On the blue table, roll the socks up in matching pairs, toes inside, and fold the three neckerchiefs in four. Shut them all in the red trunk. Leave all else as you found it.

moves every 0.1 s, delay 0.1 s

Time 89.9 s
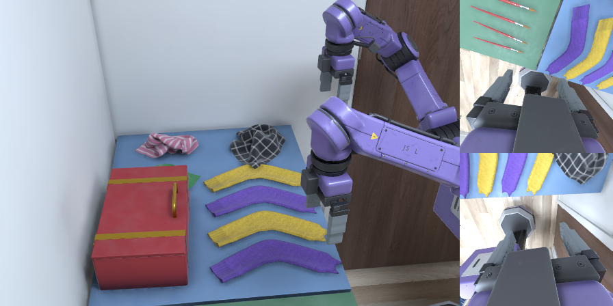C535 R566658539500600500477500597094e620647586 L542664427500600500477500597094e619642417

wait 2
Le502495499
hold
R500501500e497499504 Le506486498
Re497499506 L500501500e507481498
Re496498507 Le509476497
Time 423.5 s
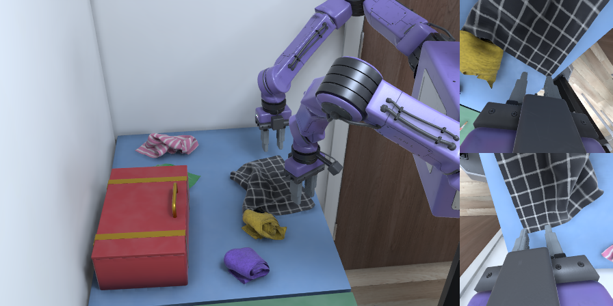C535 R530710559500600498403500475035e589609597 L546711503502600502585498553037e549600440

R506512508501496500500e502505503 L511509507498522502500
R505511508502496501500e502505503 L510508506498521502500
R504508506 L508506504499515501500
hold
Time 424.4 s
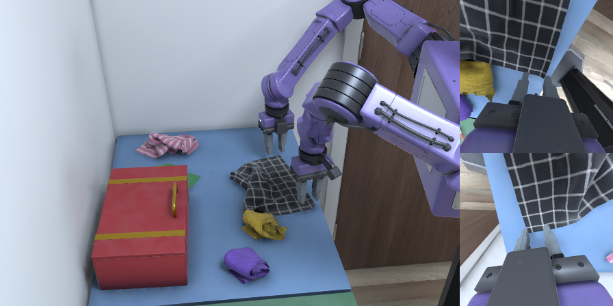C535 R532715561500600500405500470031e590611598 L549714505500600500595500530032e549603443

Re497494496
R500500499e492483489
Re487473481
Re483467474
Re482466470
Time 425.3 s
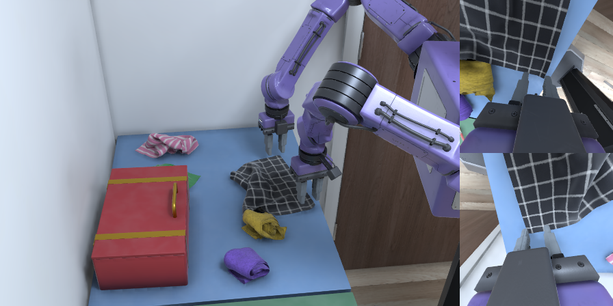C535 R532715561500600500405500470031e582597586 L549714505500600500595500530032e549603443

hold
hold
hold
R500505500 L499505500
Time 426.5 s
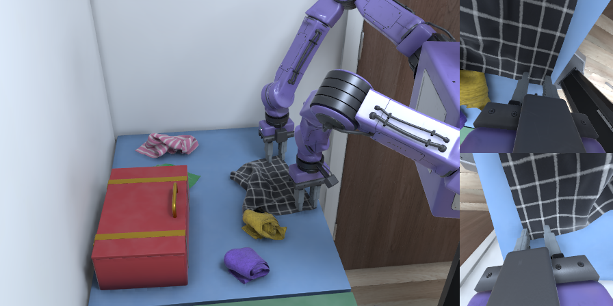C535 R532722561500600500405500470031e578600584 L548722506500600500595500530032e549608446

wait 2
L500501499
R500501500
R500502500 L500502500
R501503500 L500502500
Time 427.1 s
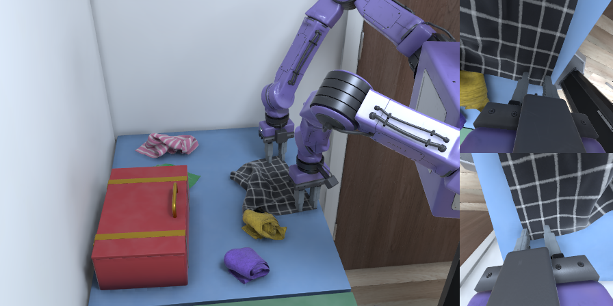C535 R532723561500600500405500470031e578601584 L548722506500600500595500530032e549608446

R500503500500500500492 L500503500500500500492
L499503500
R498503499500500499495 L498503499500500500490
R498502499 L497503499500500500494
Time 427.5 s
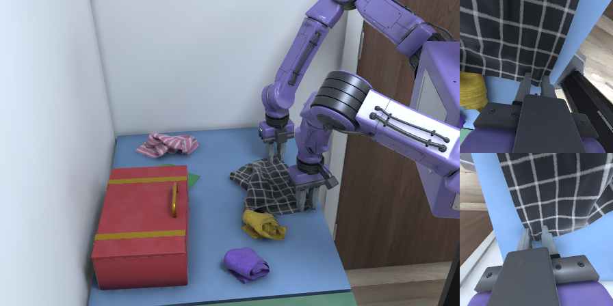C535 R532723561500600500405500470019e578601584 L549722506500600500595500530022e549609447

R497502499500500500493 L497502499500500500490
R497502499 L497502499
R497503499499500500496 L497502499500500500496
R497502499 L496502499
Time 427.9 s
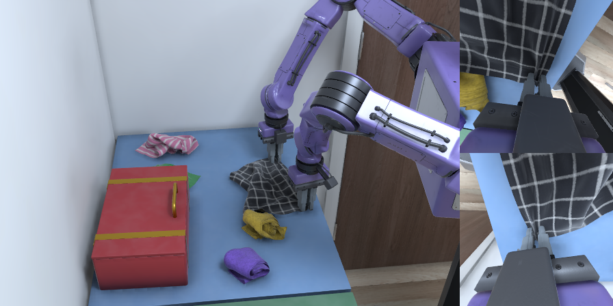C535 R532723561500600501405500470006e577601584 L548722506500600500595500530008e549609446

hold
R498502500500500500500
hold
hold
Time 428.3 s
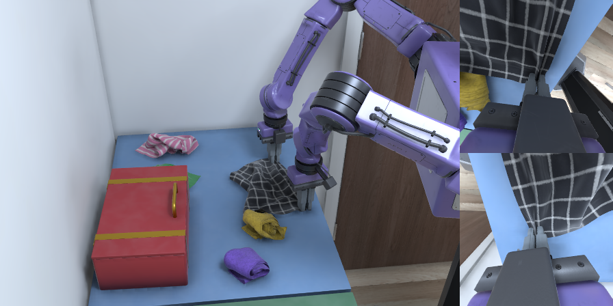C535 R531723561500600500405500470006e577601584 L547722506500600501595500530008e548609446

R499502500500500500506
hold
hold
R500502500500500500496
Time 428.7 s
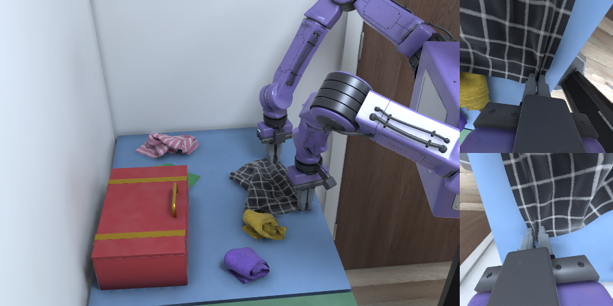C535 R531723561500600500405500470012e577601584 L547722506500600501595500530008e548609446

hold
hold
hold
R500502500500500500495 L499502499499500500495
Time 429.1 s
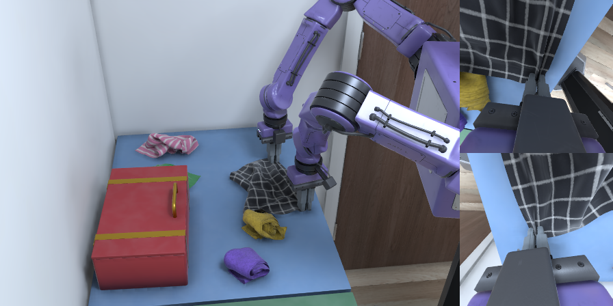C535 R531723561500600500405500470007e577601584 L547722506500600501595500530008e548609446

hold
hold
hold
hold
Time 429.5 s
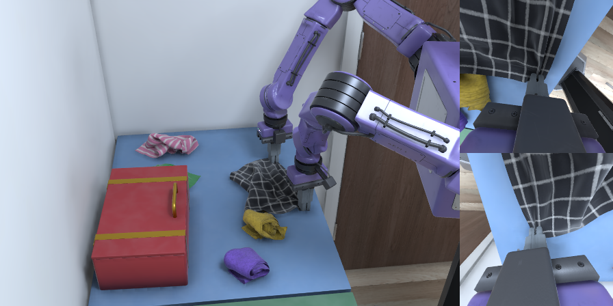C535 R531723561499600500405500470002e577601584 L547722506500600500595500530003e548609446

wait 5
R499488500500501499500 L497488499500501500500
R499474500499502499500 L496474498
R498461499 L494461498500502500500
R499456499499503500500 L494456497499502500500
R497456498500503501500 L492458497499503500500e501480482
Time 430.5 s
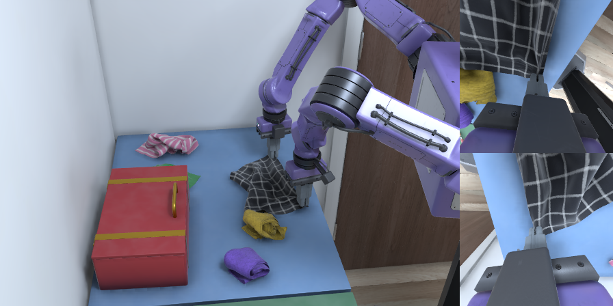C535 R530715561500600500404500471002e582596585 L546715506500600500596500529003e549603442

R493458499500503501500 L488461498499503501500e501483483
R490460499500503502500 L484464497499503502500
R489461499499503502500 L482465497499503503500
R489461498499503503500 L483465497499503503500
